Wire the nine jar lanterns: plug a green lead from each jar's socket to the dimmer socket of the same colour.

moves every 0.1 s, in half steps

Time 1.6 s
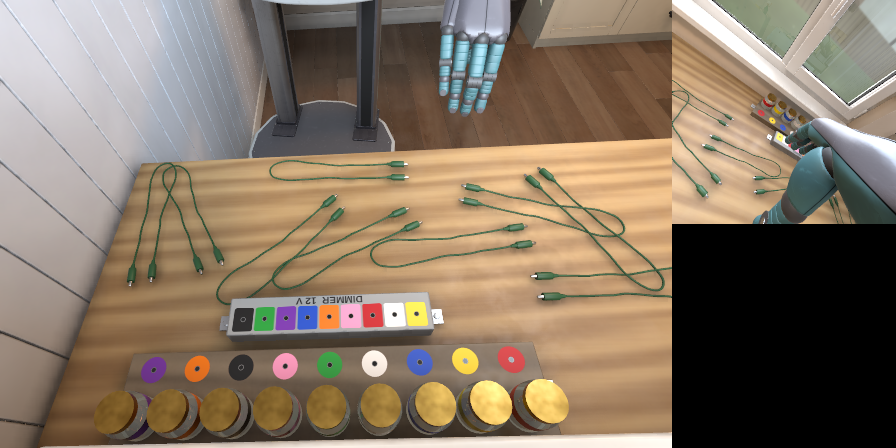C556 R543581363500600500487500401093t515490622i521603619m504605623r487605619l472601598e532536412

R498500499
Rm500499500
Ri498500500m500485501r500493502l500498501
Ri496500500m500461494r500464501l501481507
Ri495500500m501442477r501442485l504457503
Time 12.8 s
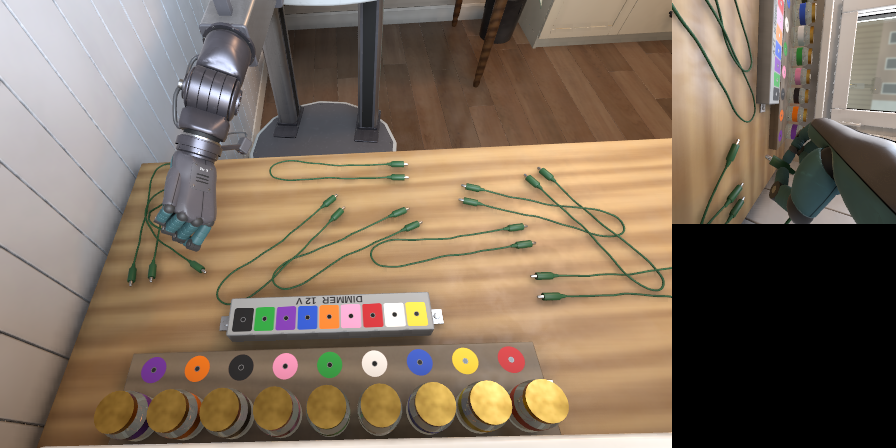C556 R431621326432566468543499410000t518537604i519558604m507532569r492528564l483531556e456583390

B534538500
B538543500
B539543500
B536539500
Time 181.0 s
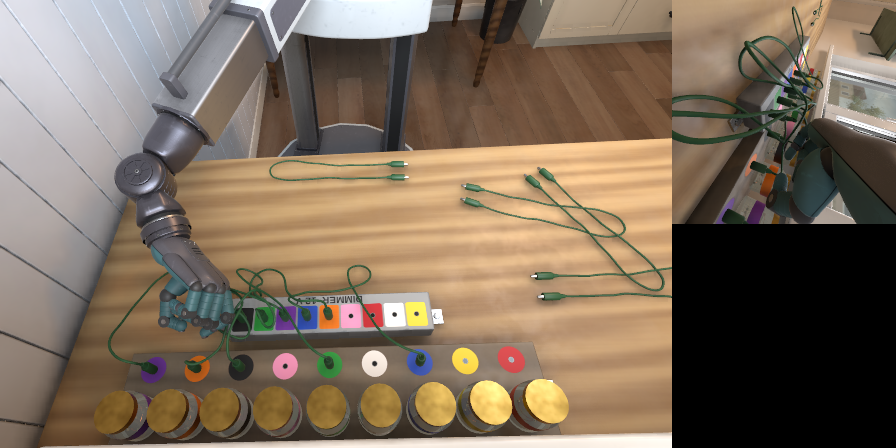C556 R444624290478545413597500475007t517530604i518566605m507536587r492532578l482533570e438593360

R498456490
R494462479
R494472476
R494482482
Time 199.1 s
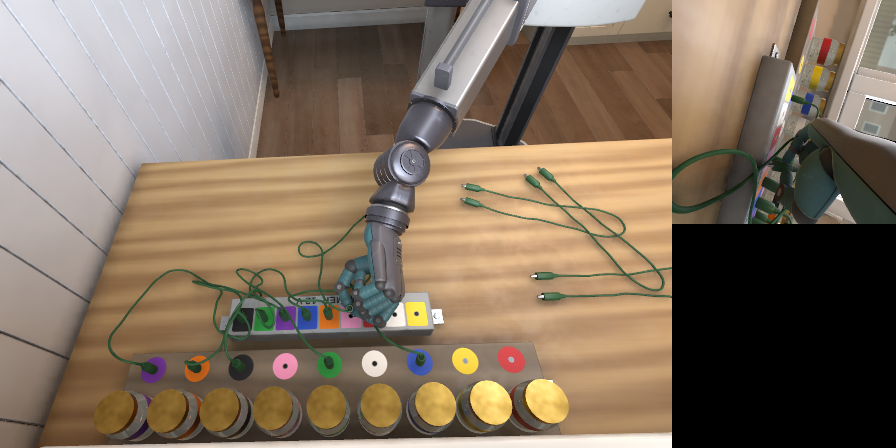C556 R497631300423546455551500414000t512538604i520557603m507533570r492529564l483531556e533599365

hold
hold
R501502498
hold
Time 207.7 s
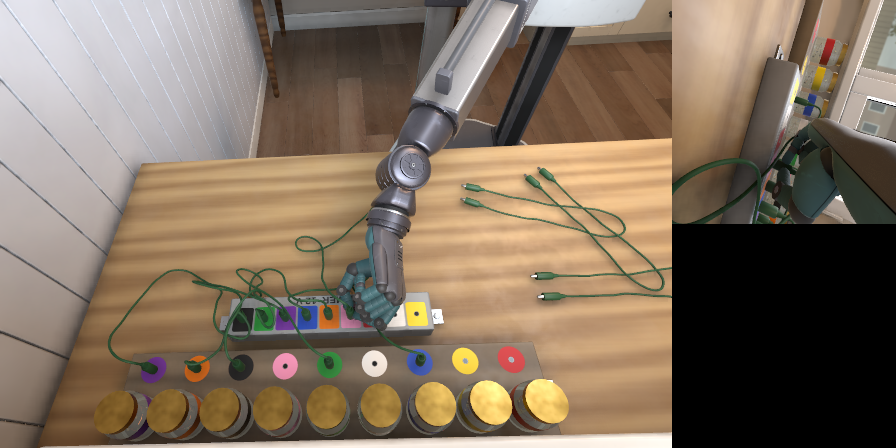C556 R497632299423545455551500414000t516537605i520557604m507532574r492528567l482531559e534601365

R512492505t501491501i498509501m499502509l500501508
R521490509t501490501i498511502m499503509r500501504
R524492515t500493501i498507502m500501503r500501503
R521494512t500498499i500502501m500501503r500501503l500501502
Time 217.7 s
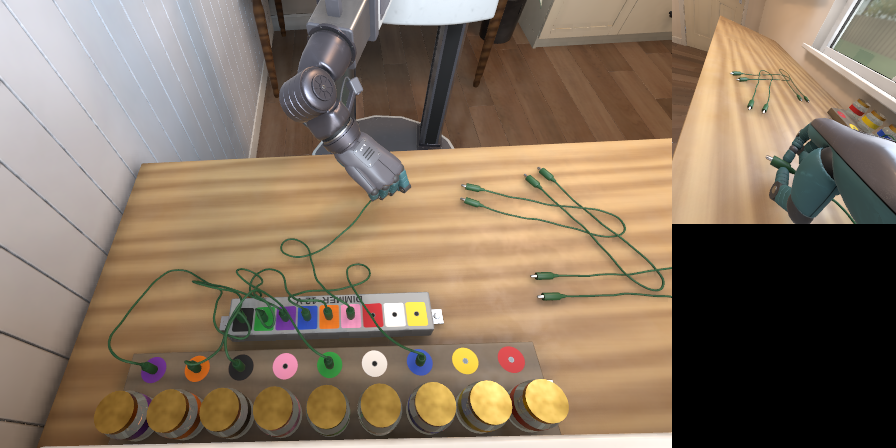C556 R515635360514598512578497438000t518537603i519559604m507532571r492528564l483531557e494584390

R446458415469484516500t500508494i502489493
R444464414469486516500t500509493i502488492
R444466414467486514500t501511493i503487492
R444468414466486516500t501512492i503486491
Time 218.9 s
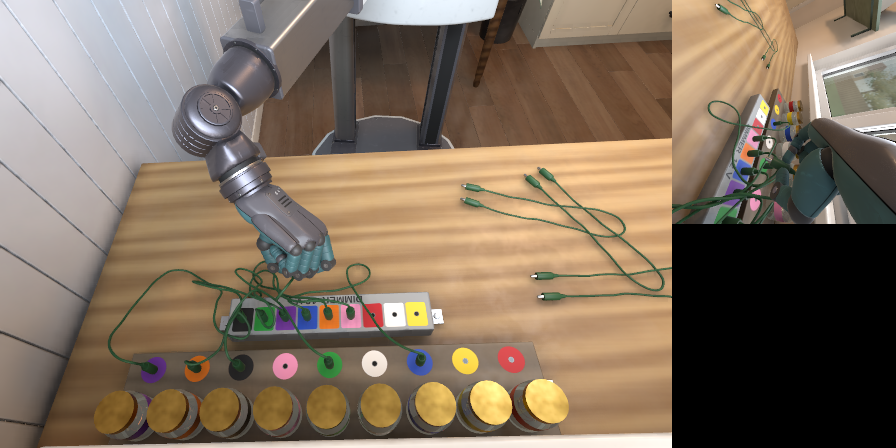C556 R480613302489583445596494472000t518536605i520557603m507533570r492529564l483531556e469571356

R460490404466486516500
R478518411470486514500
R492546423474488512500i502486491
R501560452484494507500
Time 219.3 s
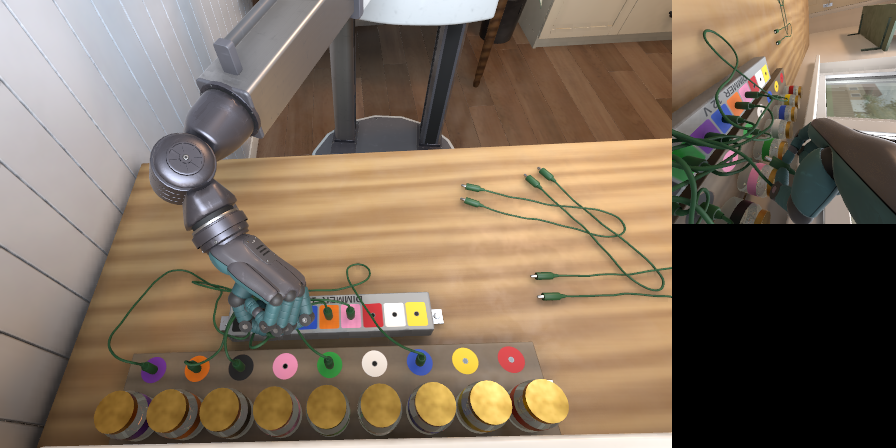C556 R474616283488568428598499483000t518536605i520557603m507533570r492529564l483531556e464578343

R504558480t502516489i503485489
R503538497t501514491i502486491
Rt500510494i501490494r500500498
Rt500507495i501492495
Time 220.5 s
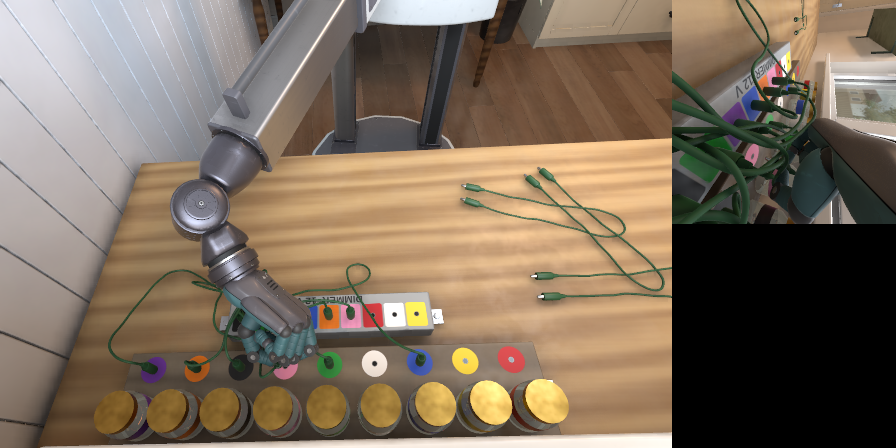C556 R474628278487564424599500484000t518536605i519557603m507533570r492528564l483531556e464589340

R501522493497500500500
R501518496
R500514497
R500512500
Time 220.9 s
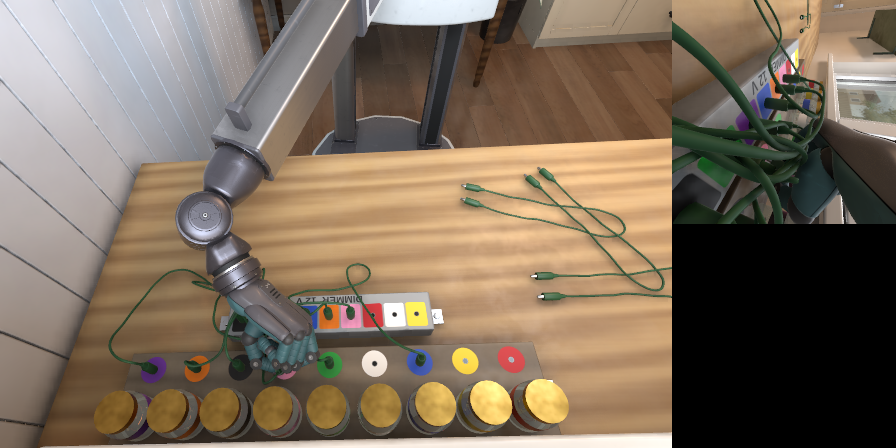C556 R474632277487563423599500484000t518536605i519557603m507533570r492528564l483531556e464593340

R501508506
R498506512
R500506516t502512492i503488492
R502506517t502514491i503486491
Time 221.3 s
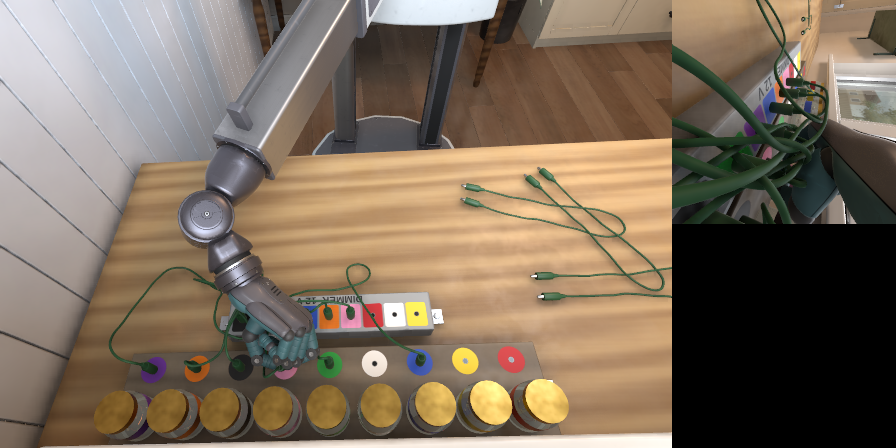C556 R474632279487563423599500484000t517537604i519557603m507533570r492528564l483531556e464594342

R501508511t503516489i504484489
R499508504t504518488i504483488
Rt504519486i504482486
Rt505520485i505481485
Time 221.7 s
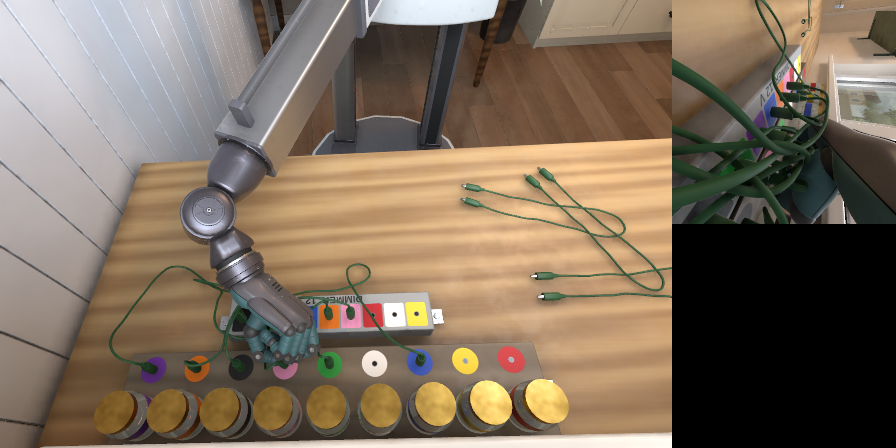C556 R475633280487563424599500484000t515537604i519557603m507533570r492528564l483531556e464594343

hold
hold
R500508500
R503510500
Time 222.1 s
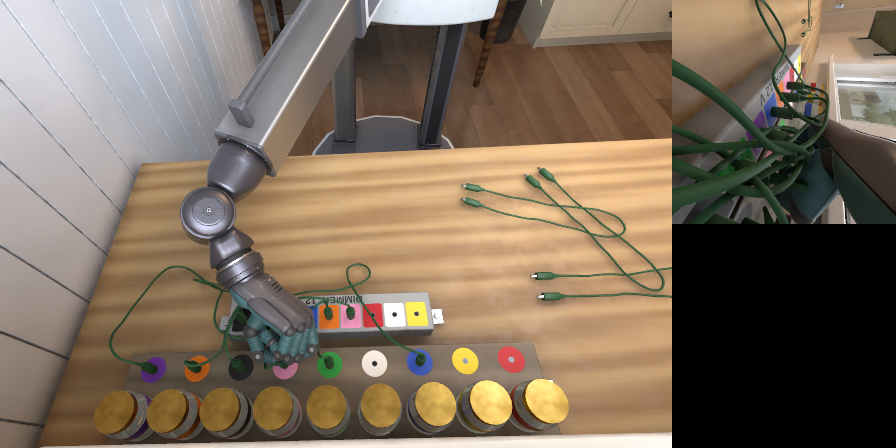C556 R475633280487563424599500484000t515537604i519557603m507533570r492528564l483531556e464594342

R501512498
R498512499
R497512500
R496512502
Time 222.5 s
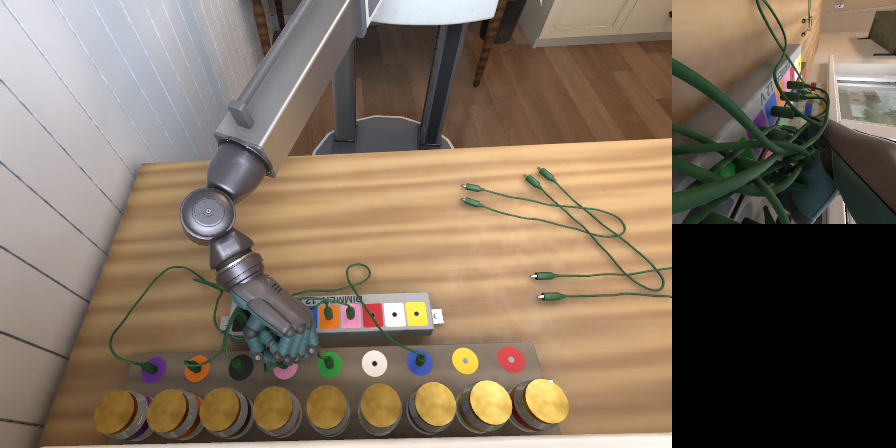C556 R474633280487563424599500484000t515537604i519557603m507533570r492528564l483531556e464594342

R499512504
hold
R502508501
R501508498
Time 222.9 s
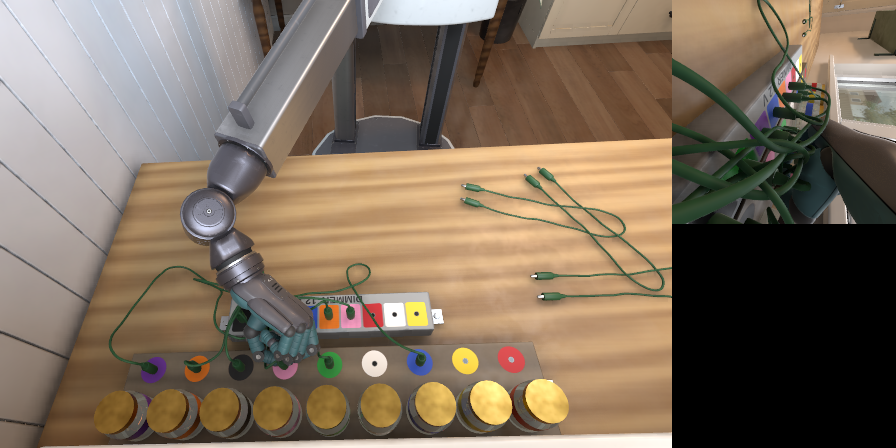C556 R474633280487563424599500484000t516537605i519557603m507533570r492528564l483531556e464595343

hold
hold
hold
R502512504t506526478i506476478r500501499
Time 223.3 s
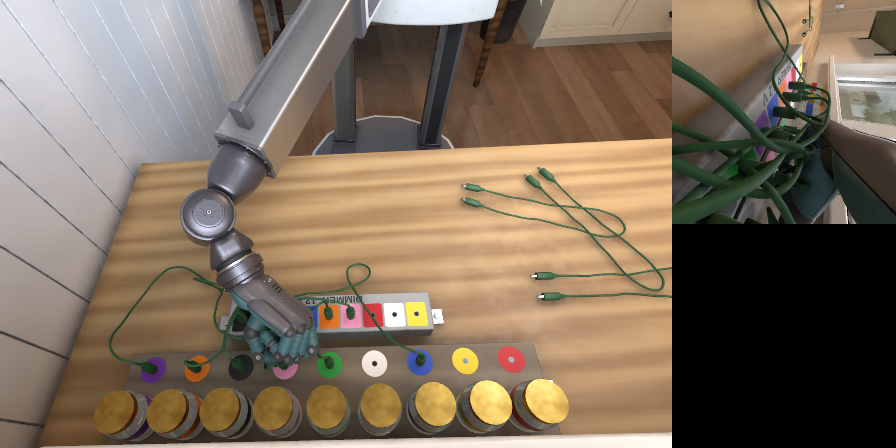C556 R474633280487563424599500484000t516537605i519557603m507533570r492528564l483531556e464595342

R502514507t506527476i507475476
R502518504
R500520497t507528476
R500520497
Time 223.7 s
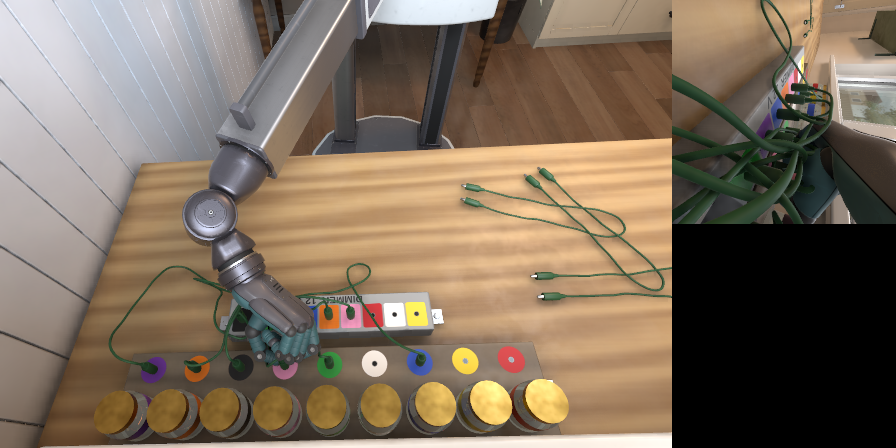C556 R474635281487564424599500484000t515537605i519557603m507533570r492529564l483531556e464596343

R500518500
hold
R502516501
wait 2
R502510501
R502502501
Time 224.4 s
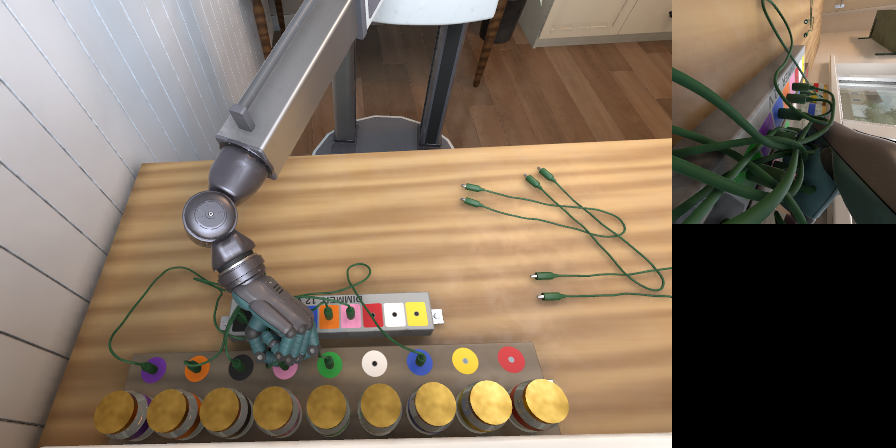C556 R474635281487564424599500484000t515537605i519557604m507533570r492529564l483531556e464596342

R502500501
R502498501
hold
hold
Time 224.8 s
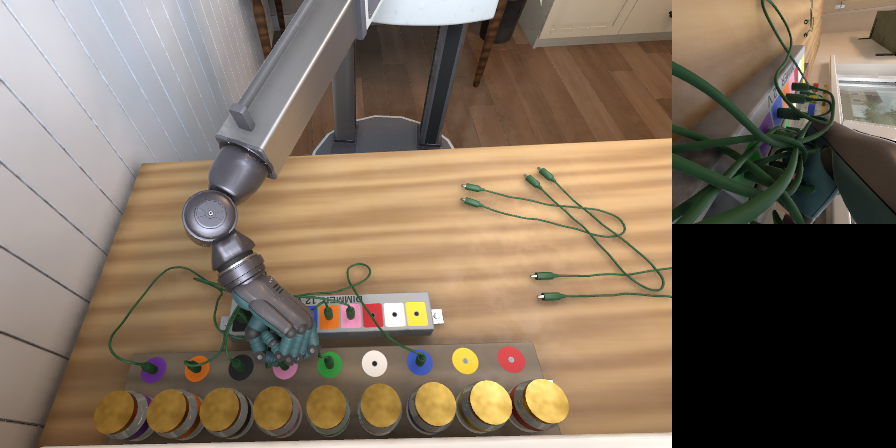C556 R474635281487563424599500484000t516537605i519557604m507533570r492529564l483531556e464596343

hold
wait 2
R500502500
R498502499t504523480i505479481m500500503r499500502l500500502
R498500499t502509492i502492494m500502506r499500503l500500505
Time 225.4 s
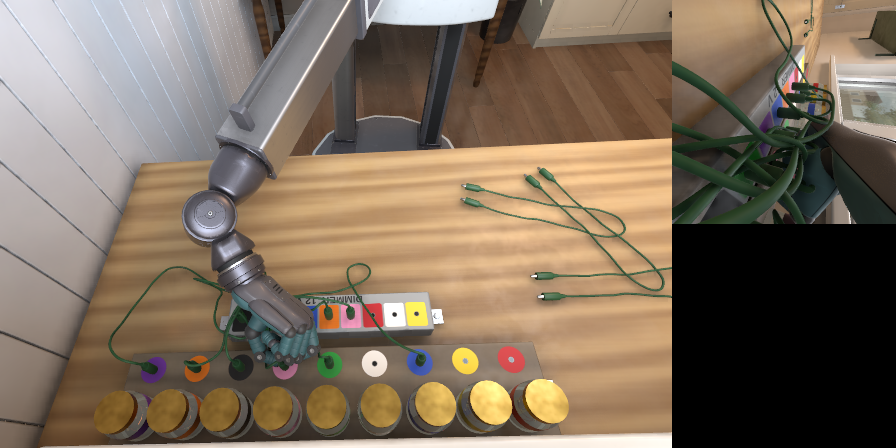C556 R474635281487563424599500484000t517537605i519557604m507533570r492529564l483531556e464596343

R498496499t501495498i499506501m499501512r499502508l500501509
R500484503t500492500i498509502m499503513r500501507l500501512
R502474510t500490501i498510502m499503511
R504474524t500492501i498508501m500501503r500501503l500501506
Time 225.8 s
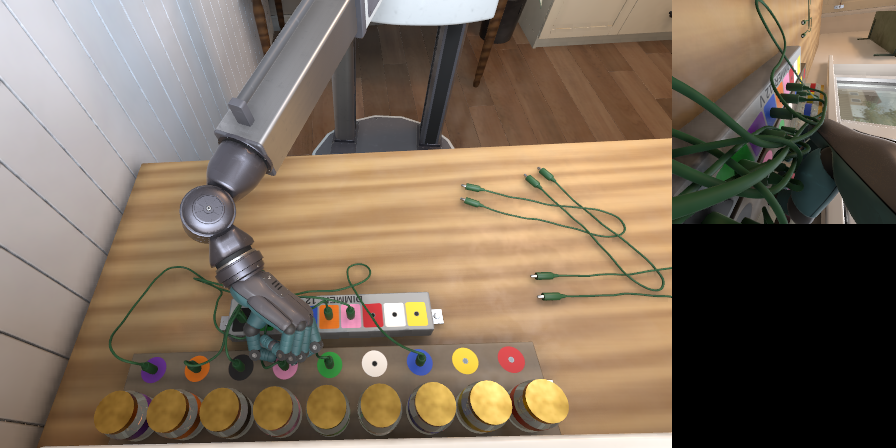C556 R475632281487563424599500484005t517531604i518565605m506535584r492530574l482531567e465593344

R504480532t500497500i499502500m500501503r499501503
R504488524t500501500r499501503l500501502
Rt500502500i500498500l500501502
Rr500500501
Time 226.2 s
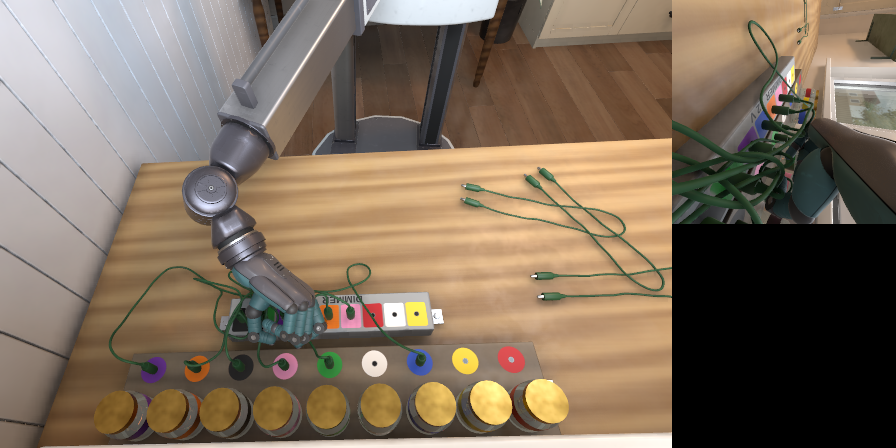C556 R475629286487563423599500484008t517529605i518567605m506536587r491531577l481532570e465591348

Rl501500501
hold
R499496502
R500492503
R500488503
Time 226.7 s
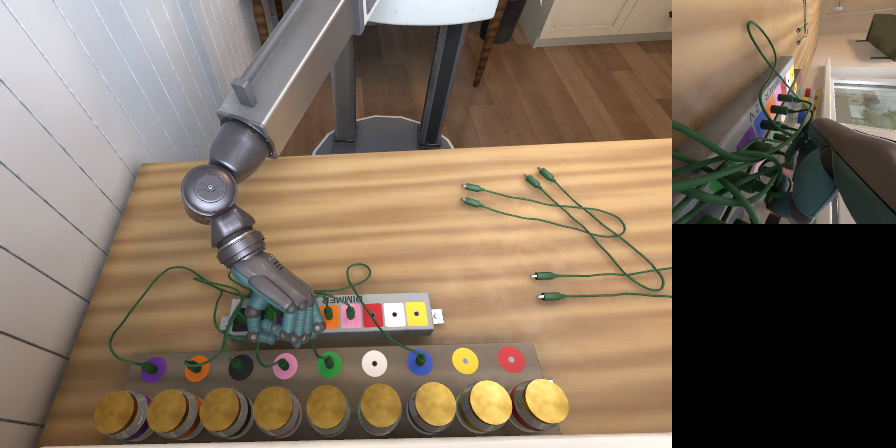C556 R475628286487563423599500484007t517529604i518566605m506536587r491531578l482532571e465590348

R499488502
R499488502
R499490502
R502488501
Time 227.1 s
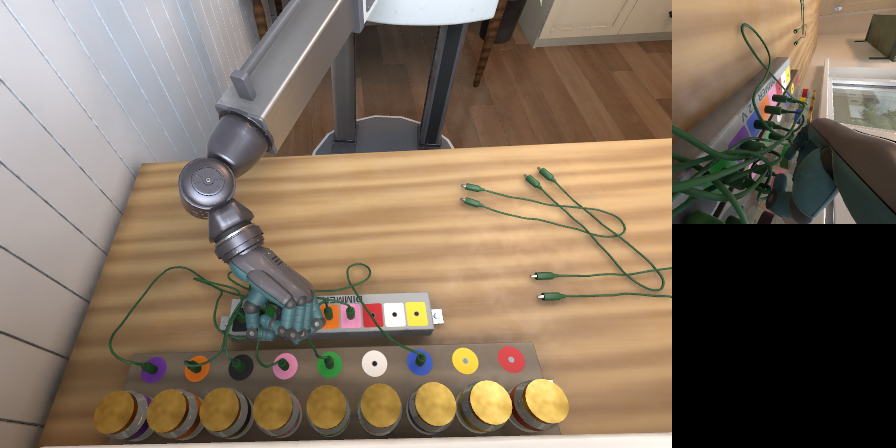C556 R475626286487563423599500484007t517529604i518566605m506536587r491531578l482532571e465588349

R500488500
R500488500
R500488500
R500488500
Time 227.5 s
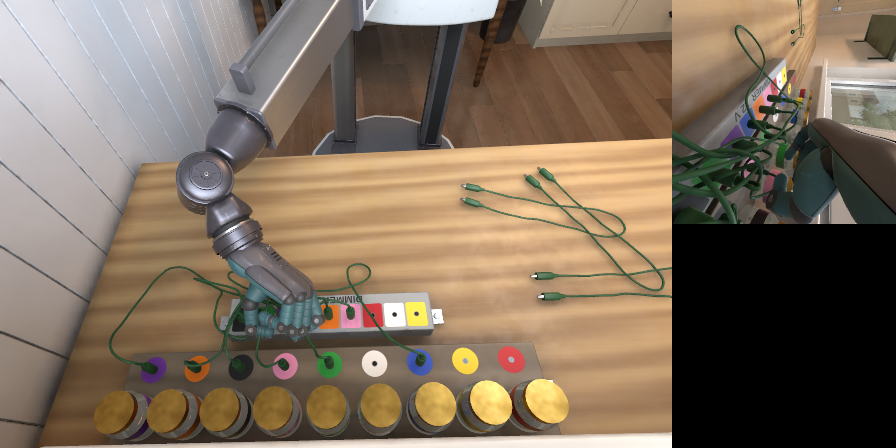C556 R475623287487563423599500484007t517529604i518566605m506536587r491531578l482532571e466586349

R500488500
R500488500
R500488500
R498488499
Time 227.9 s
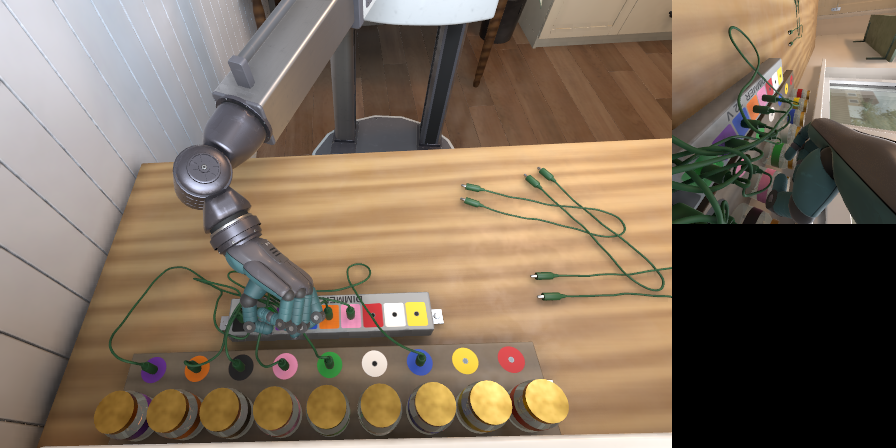C556 R476621287487563423599500484007t517529604i518566605m506536587r491531578l482532571e466583349

R498488499
R498488499
R500488500
R500488500
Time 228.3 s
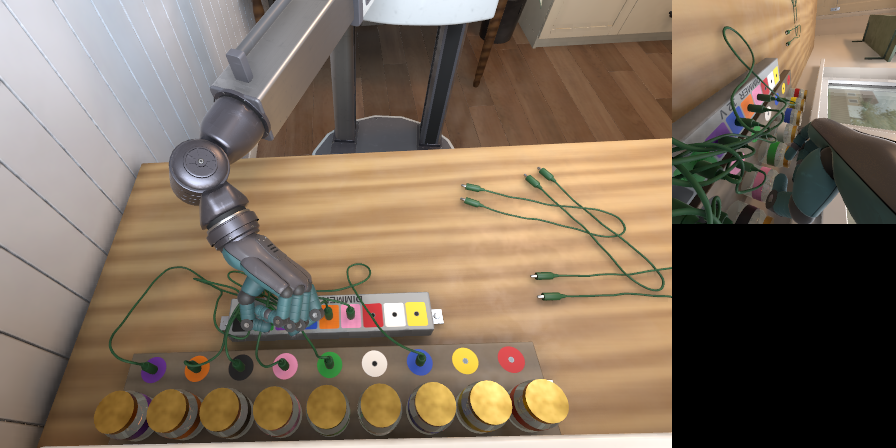C556 R475618287487563423599500484007t517529604i518566605m506536587r491531578l482532571e466581349

R500490500
R500494500
hold
R498498499
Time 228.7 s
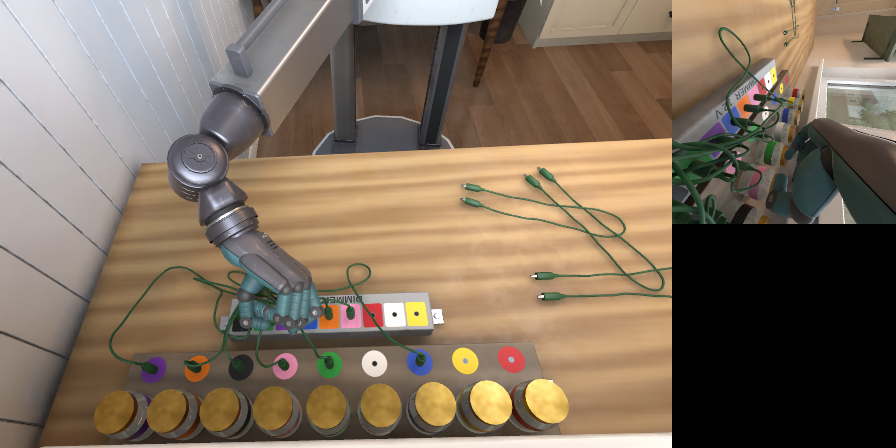C556 R476617287487563423599500484007t517529604i518566605m506536587r491531578l482532571e466580349

hold
hold
hold
R514498517
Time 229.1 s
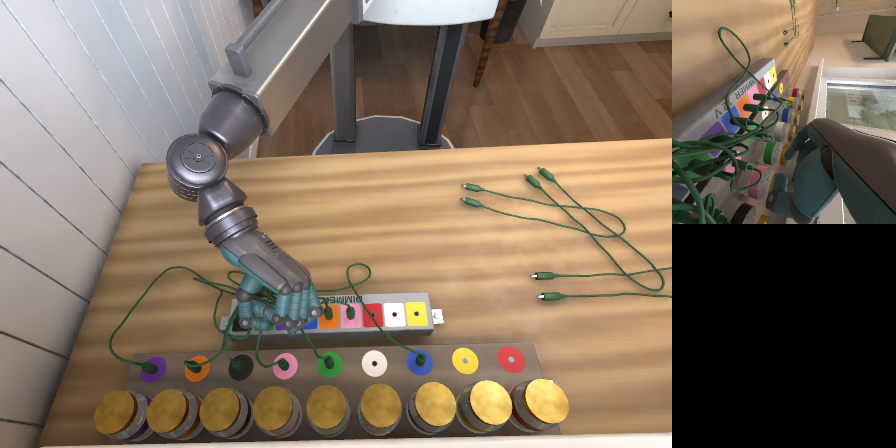C556 R476616287487563423599500484007t517529604i518566605m506536587r491531578l482532571e466580349

R530496533503498500500
R545496543507494501500
R553500542510492503500
R561504543515490504500
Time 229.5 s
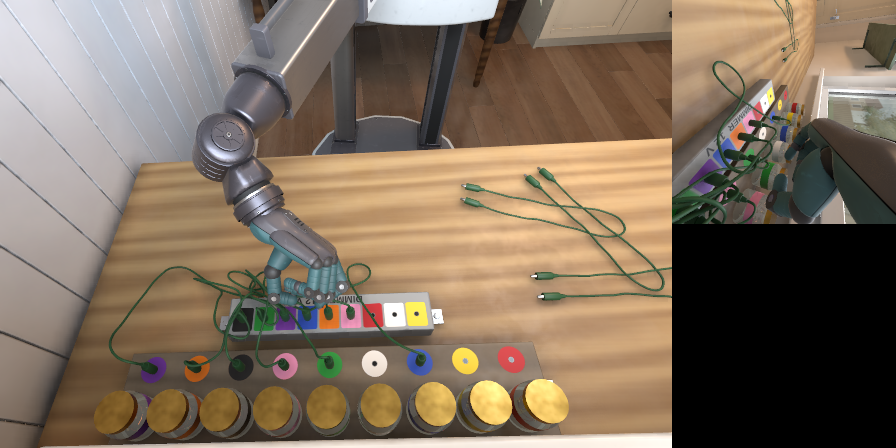C556 R486616296489567426599503488007t517529604i518566605m506536587r491531578l482532571e473578355

R560506540516488503500
R560506537517488501500
R561508536517488504500
R561508536517488504500
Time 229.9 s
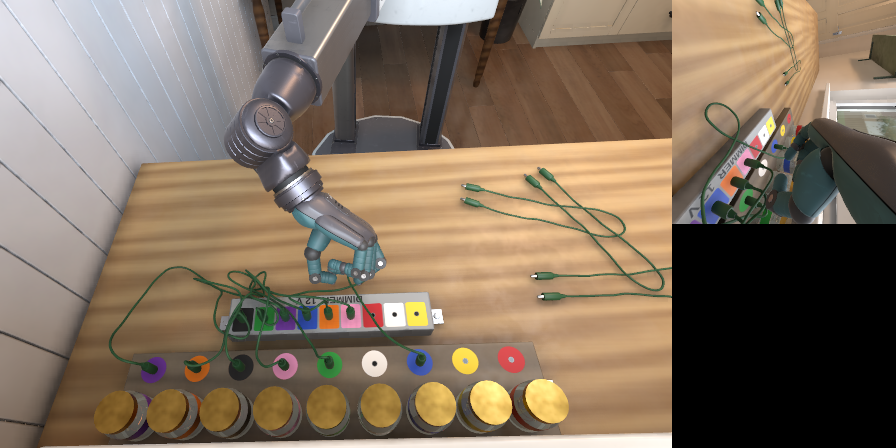C556 R499618304493575434600506497007t517529604i518566605m506536587r491531578l482532571e483575358

R563506537516488503500
R563506537517490501500
R563508537519488503500
R560510534517488504500
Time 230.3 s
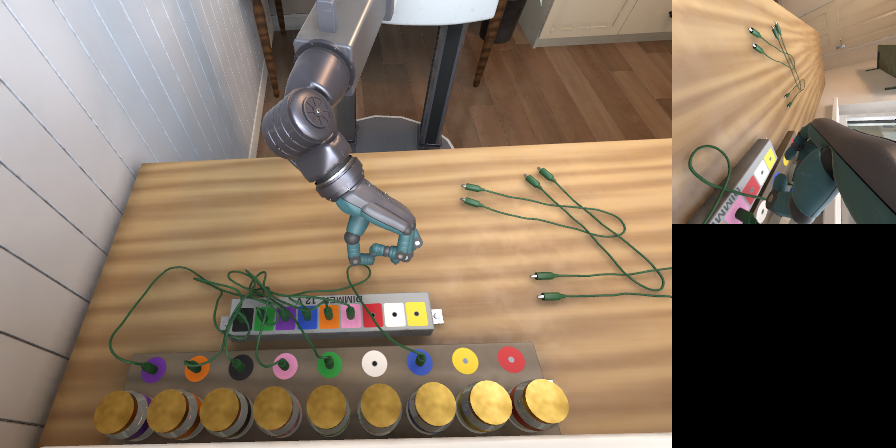C556 R513620313496582443599508506007t517529604i518566605m506536587r491531578l482532571e493573360

R560510534516488503500
R564510535517488501500
R567510538519488503500
R573510540520486504500
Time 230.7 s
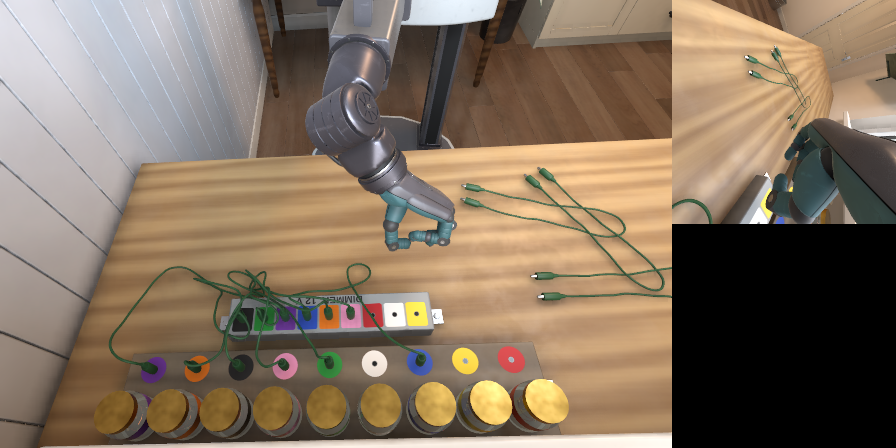C556 R526622321499589454598510515007t517529604i518566605m506536587r491531578l482532571e505572360

R579512545522486505500
R587514549525484505500
R593514551526484503500
R597516552526482503500
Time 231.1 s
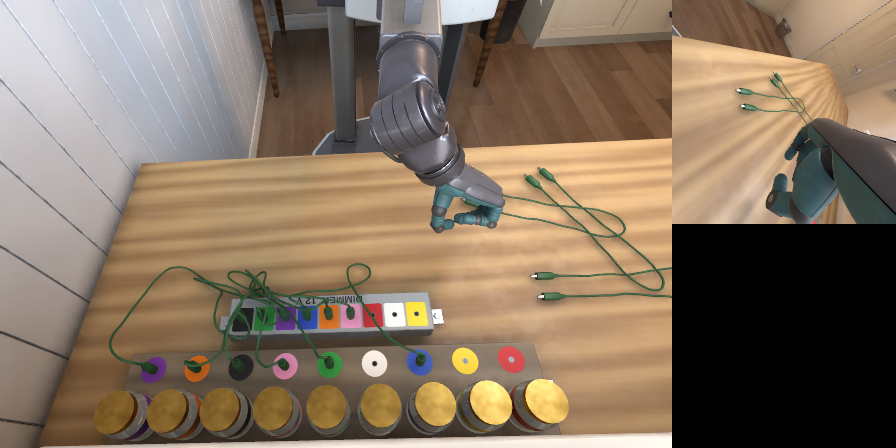C556 R546625332500595469596509528007t517529604i518566605m506536587r491531578l482532571e521573360

R597516552526482503500
R594516553525482505500
R596516554527482505500
R597518555527482505500
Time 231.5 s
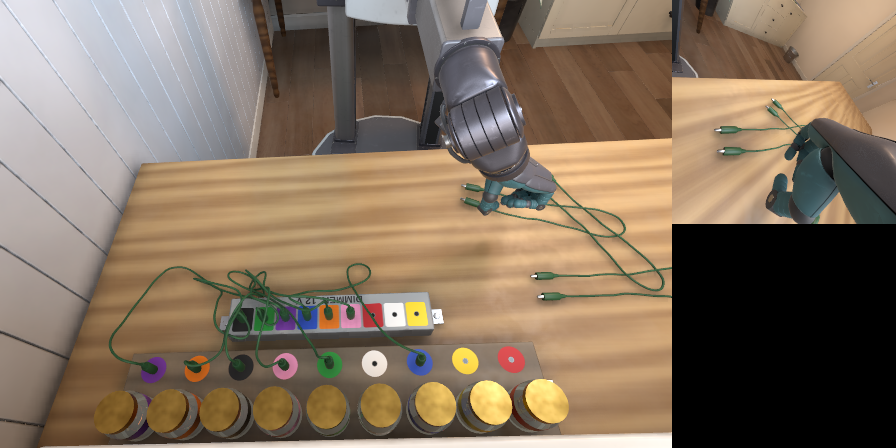C556 R566629344498599487591507542007t517529604i518566605m506536587r491531578l482532571e540575360

R596520554526484503500
R593522551526484503500
R590522549523484504500
R572522539517488501500
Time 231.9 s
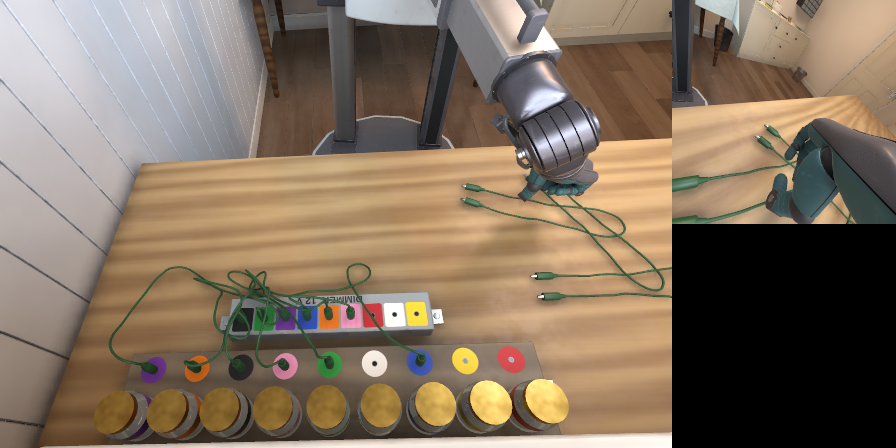C556 R586634355495600503585502553007t517529604i518566605m506536587r491531578l482532571e560580360

R551522529510494501500
R527514515506498499500
R509504505
R500500500
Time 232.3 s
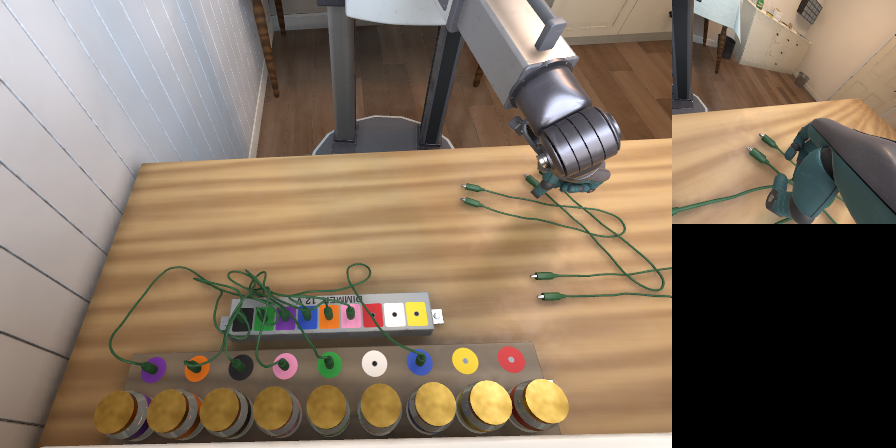C556 R591636358495600507584501554007t517529604i518566605m506536587r491531578l482532571e567583360

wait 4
R497500497
hold
hold
hold
R495504506504502501500
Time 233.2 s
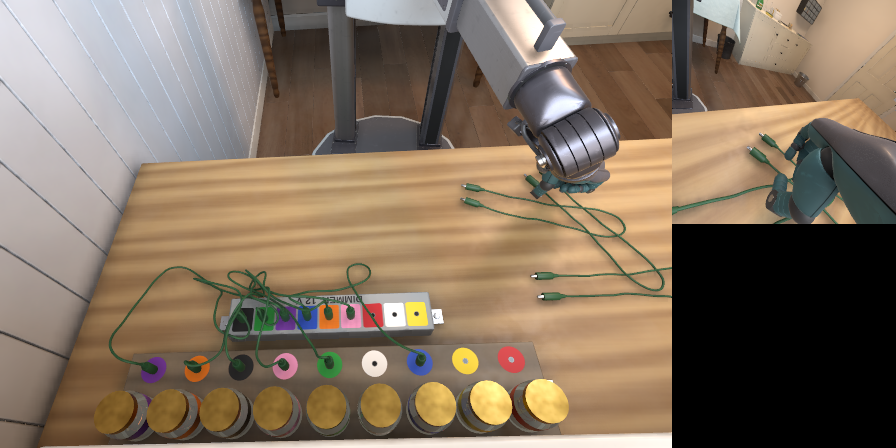C556 R591636358495600507584500554007t517529604i518566605m506536587r491531578l482532571e567583360

R493508515509504505500
R491514521512504507500
R492518522512504507500
R493522520512506507500
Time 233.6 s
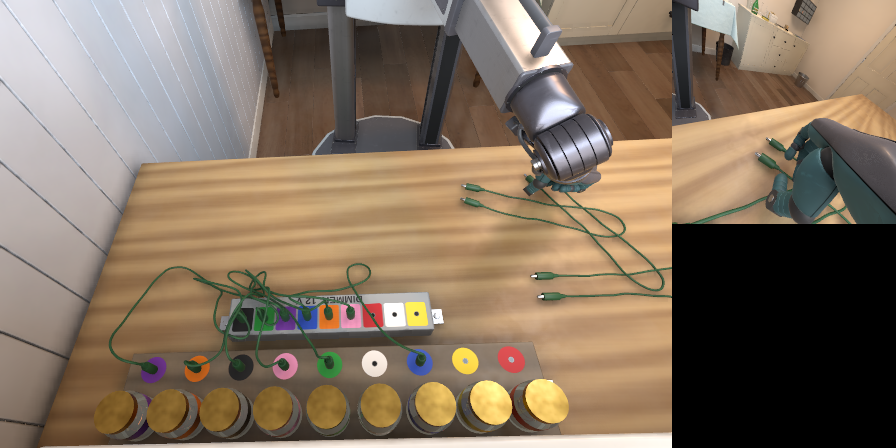C556 R590639362491599514586500552007t517529604i518566605m506536587r491531578l482532571e567587361

R494522516510504506500
R495524512506502502500
R496524507
R497520503
